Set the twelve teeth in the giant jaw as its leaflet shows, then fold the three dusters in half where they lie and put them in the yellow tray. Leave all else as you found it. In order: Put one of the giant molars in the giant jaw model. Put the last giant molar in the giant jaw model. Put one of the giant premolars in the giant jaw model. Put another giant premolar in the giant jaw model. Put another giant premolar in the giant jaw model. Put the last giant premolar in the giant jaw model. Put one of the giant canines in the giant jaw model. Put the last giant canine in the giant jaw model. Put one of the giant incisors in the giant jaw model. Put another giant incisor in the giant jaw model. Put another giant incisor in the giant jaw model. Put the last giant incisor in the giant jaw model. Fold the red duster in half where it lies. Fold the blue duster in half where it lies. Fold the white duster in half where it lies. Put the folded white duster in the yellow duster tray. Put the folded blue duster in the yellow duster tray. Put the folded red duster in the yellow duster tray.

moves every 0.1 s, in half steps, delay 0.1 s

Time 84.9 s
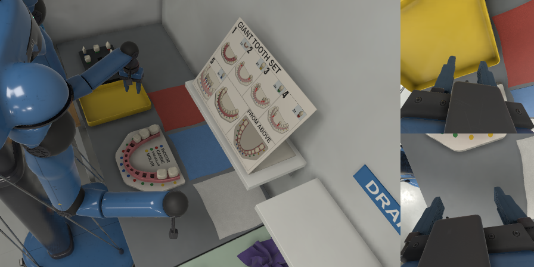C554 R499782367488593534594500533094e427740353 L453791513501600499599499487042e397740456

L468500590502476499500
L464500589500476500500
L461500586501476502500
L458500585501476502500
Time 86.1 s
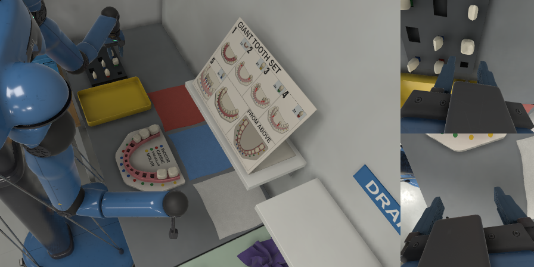C554 R499782367488593534594500533094e427740353 L425792568501600500591499541042e404731491

L497510503
hold
hold
hold
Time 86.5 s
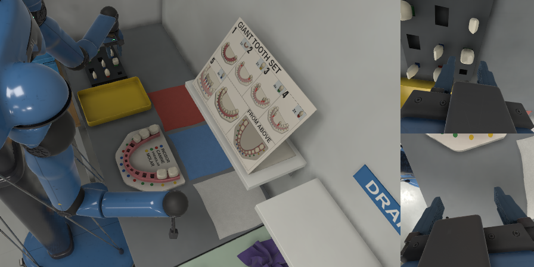C554 R499782367488593534594500533094e427740353 L424794570500600500590500543042e404730493

L499506498
L501514497
L501524497
L502528499
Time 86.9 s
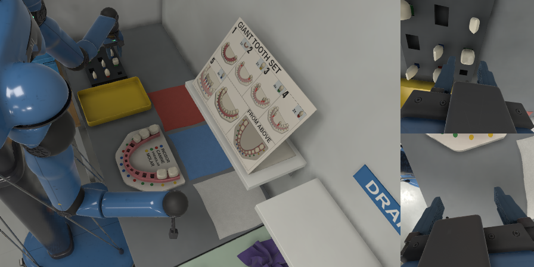C554 R499782367488593534594500533094e427740353 L424796570500600500590500543042e404730493

L502530499
L500530500
L500524500
L500518500
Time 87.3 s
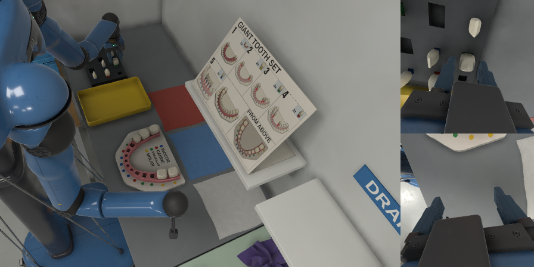C554 R499782367488593534594500533094e427740353 L424803569500600500590500543042e404730493

hold
hold
hold
hold
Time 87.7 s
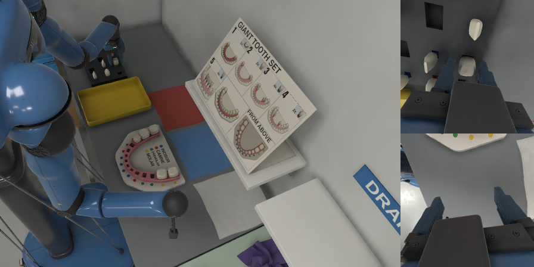C554 R499782367488593534594500533094e427740353 L424805569500600500590500543042e404730494

L500500500500498500460
L500500500500498500460
L500500500500500500460
hold
L500498500500500500460
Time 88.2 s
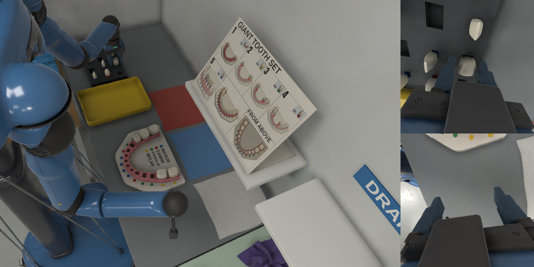C554 R499782367488593534594500533094e427740353 L424805569500600500590500543040e404730494

hold
hold
hold
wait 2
L500490500
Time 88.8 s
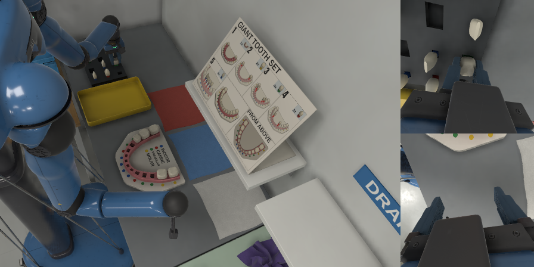C554 R499782367488593534594500533094e427740353 L424805570500600500590500543026e404730494

L500478500
L499460498
L499442498
L503426492500502500500
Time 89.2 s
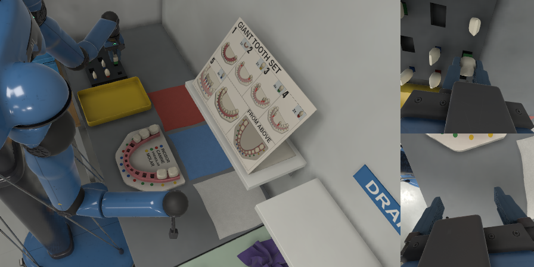C554 R499782367488593534594500533094e427740353 L424798570500600500590500543026e404730493

L511424483500506500500
L529450459498516501500
L545480433498528501500
L554496423500532500500
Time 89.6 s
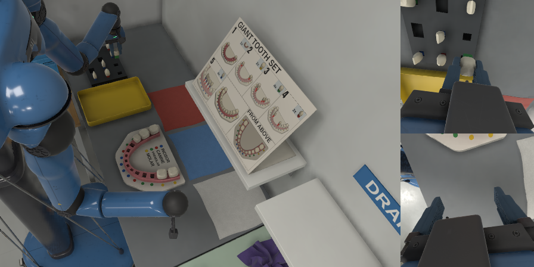C554 R499782367488593534594500533094e427740353 L429785563500600500594500535026e404732488

L555500421499532498500
L555502421497532499500
L555502421498530501500
L553500421500530500500
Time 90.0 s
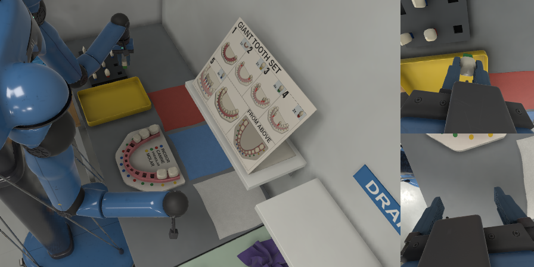C554 R499782367488593534594500533094e427740353 L441785545500600500599500511026e405737476

L554500423499532498500
L553500421497532499500
L550500418498532501500
L547500417500530500500
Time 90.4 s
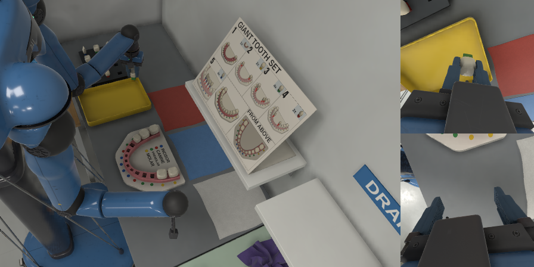C554 R499782367488593534594500533094e427740353 L453785528500600500599500486026e404739467

L545500416499530498500
L542500415499532498500
L539500414499532498500
L537500413498530501500
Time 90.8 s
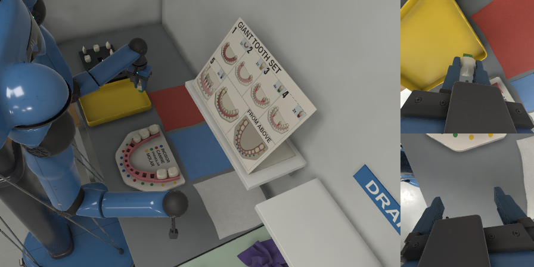C554 R499782367488593534594500533094e427740353 L463785509500600501593500463026e402740459

L534500412498530501500
L532500410499532498500
L529500409499534498500
L525502409498534501500
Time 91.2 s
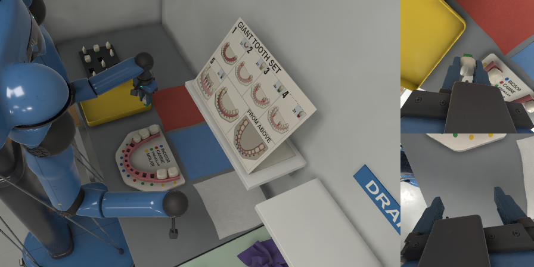C554 R499782367488593534594500533094e427740353 L470785489500600501581500441026e399740455

L522502408498532501500
L521500406497532499500
L519500407497532499500
L515500406500532500500
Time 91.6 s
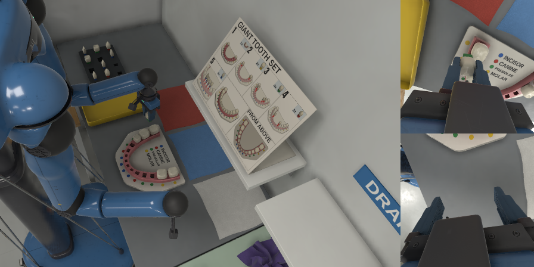C554 R499782367488593534594500533094e427740353 L475785468500600500563500422026e398740453

L512502405500532500500
L512502405497532499500
L512500405497530499500
L512500405498530501500
